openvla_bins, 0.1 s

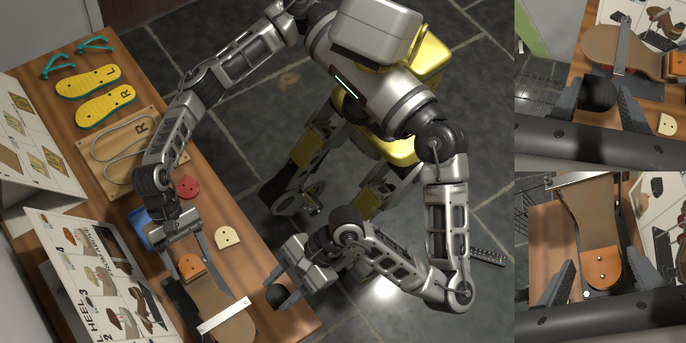R -140 195 1346, 34 86 38, -83 46 -30, 68. L 41 241 1269, -59 67 45, -56 -74 38, 47. Camera 1405, 5 -48 -88

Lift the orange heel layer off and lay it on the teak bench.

128 128 128 128 128 128 64 128 128 128 128 128 128 85
